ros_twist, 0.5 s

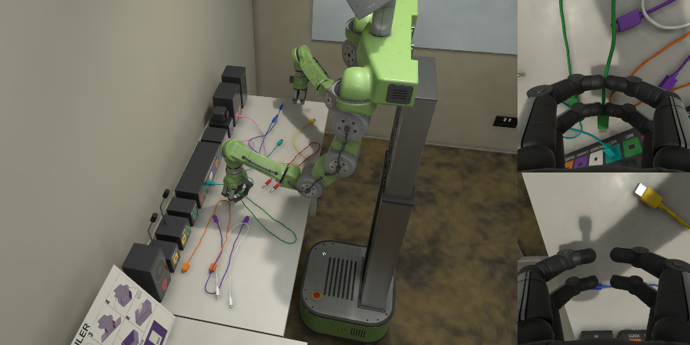R 357 -526 924, 0 0 -100, -1 100 0, 14, tips 18 -15 130, 18 15 131, -18 15 131, -18 -15 131. L 491 148 909, 0 0 -100, 53 85 0, 0, tips 18 8 132, 18 -7 132, -18 -8 131, -18 8 131. Base. Camera 60 1323 2249, 20 -69 -70, -97 -24 -4

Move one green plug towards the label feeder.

right_twist: {linear: {x: 0.000, y: 0.001, z: 0.001}, angular: {x: 0.00, y: 0.00, z: 0.00}}
right_gripper: {position: 0.014}
right_thumb: {thumb_x: 0.000, thumb_y: 0.000, thumb_z: 0.000}
right_index: {index_x: 0.000, index_y: 0.000, index_z: 0.000}
right_middle: {middle_x: 0.000, middle_y: 0.000, middle_z: 0.000}
right_ring: {ring_x: 0.000, ring_y: 0.000, ring_z: 0.000}
left_twist: {linear: {x: -0.060, y: 0.202, z: 0.025}, angular: {x: 0.00, y: 0.00, z: 1.05}}
left_gripper: {position: 0.000}
left_thumb: {thumb_x: 0.000, thumb_y: 0.000, thumb_z: 0.000}
left_index: {index_x: 0.000, index_y: 0.000, index_z: 0.000}
left_middle: {middle_x: 0.000, middle_y: 0.000, middle_z: 0.000}
left_ring: {ring_x: 0.000, ring_y: 0.000, ring_z: 0.000}
cmd_vel: {linear: {x: 0.000, y: 0.000}, angular: {z: 0.000}}
